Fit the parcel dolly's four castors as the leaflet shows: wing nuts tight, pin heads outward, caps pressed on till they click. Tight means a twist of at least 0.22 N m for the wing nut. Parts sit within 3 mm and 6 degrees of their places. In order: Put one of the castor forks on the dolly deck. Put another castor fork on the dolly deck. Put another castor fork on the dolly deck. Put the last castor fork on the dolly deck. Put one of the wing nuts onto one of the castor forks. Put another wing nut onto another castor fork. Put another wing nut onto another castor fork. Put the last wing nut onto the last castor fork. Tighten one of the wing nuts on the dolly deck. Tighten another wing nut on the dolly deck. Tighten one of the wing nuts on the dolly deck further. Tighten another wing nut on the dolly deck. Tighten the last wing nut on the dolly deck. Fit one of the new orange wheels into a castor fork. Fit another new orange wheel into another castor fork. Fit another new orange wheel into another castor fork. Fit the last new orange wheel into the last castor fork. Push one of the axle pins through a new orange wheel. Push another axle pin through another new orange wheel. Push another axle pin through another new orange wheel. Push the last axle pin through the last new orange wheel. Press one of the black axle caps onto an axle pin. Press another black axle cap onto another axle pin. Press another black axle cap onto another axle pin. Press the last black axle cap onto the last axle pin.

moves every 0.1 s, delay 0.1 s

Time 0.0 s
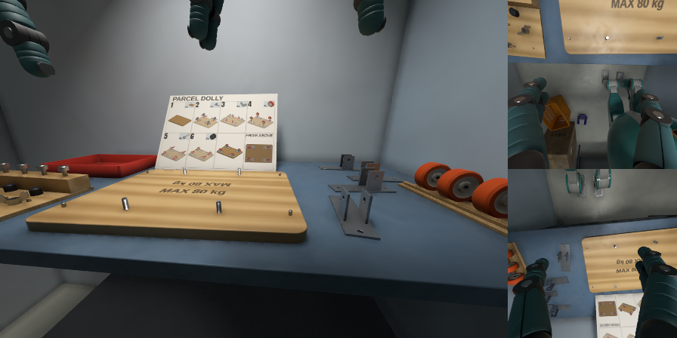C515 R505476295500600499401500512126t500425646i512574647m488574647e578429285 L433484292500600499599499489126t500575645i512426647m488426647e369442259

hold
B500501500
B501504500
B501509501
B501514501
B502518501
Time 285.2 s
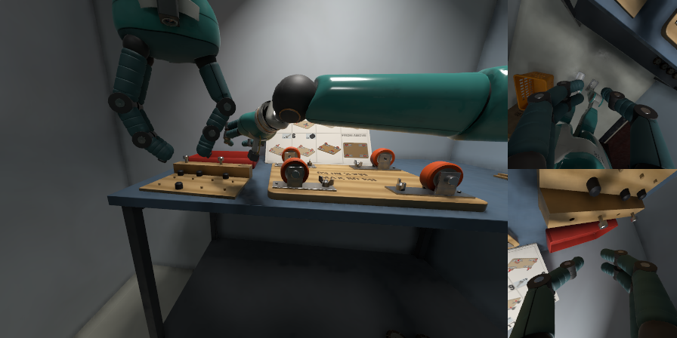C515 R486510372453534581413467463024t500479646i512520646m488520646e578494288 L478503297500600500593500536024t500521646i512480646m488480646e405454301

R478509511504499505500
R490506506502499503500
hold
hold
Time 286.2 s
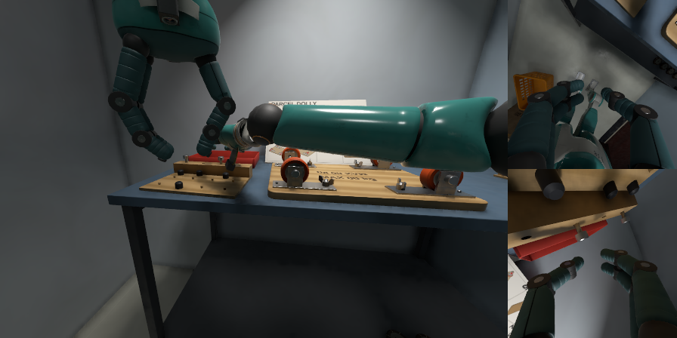C515 R475514377449526582417462460024t500479646i512520646m488520646e567500288 L478503297500600500593500536024t500521646i512480646m488480646e405454301

R499520501499500501500
R499521500
R500515500
R500508500
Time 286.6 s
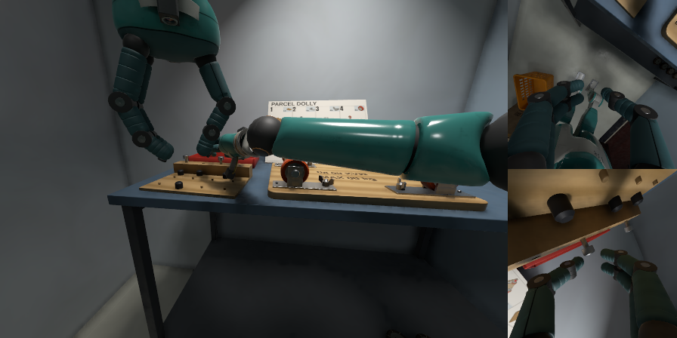C515 R474520377448526582417461460024t500479646i512520646m488520646e566504287 L478503297500600500593500536024t500521646i512480646m488480646e405454301

hold
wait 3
Rt500506500i500495500m500495500
R500500501
Rt500506500m500495500
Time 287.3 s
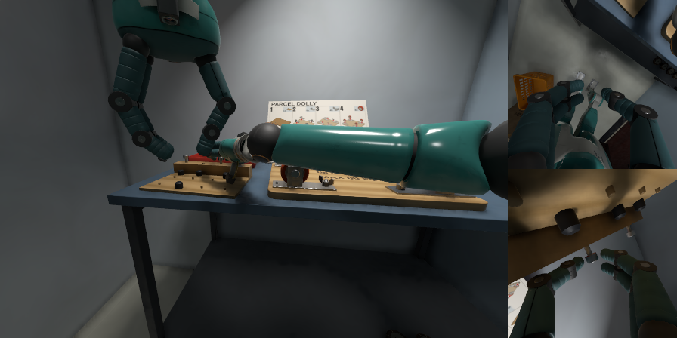C515 R474522377448526582417461460022t500480646i512519646m488520647e565505286 L478503297500600500593500536024t500521646i512480646m488480646e405454301

Rt500506500i500495500m500495500
Rt500506500i500495500m500495500
Rt500500499i500500499m500495500
Rt500499499i500500499m500495500
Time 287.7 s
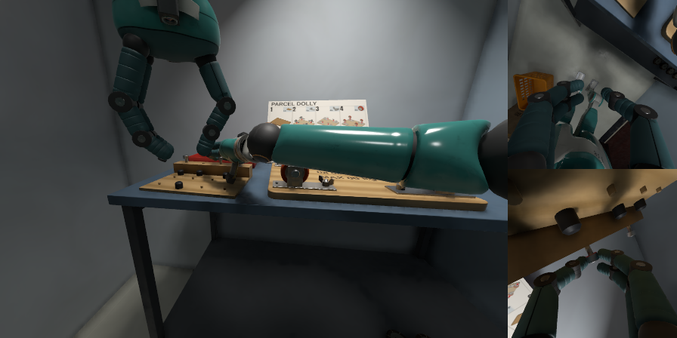C515 R474522377448526582417461460011t500486646i512516647m488513647e565505286 L478503297500600500593500536024t500521646i512480646m488480646e405454301

Rm500495500
Rm500495500
Rm500495500
Rt500508497i500494498m500495498
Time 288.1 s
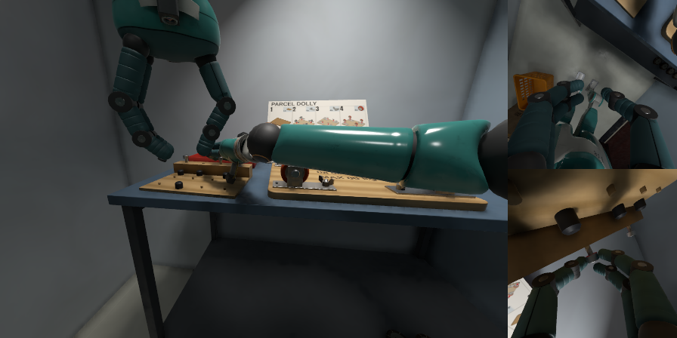C515 R474522377448526582417461460010t500484646i512516647m488508647e565505286 L478503297500600500593500536024t500521646i512480646m488480646e405454301

Rt500516493i500488496m500491495
Rt500521490i500483493m500488492
Rt500517491m500490494
Rt500516492i500480492
